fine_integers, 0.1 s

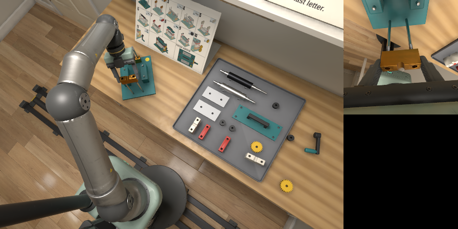R 450 269 170, -35 -31 -88, 66 -75 0, 72. Base. Camera 267 -207 958, 17 27 -95, 54 -83 -14
45009,26919,17050,27028,10204,-6801,7166,0,0,0

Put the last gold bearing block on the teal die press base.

45010,26920,16049,27014,10208,-6814,5880,-2,7,0
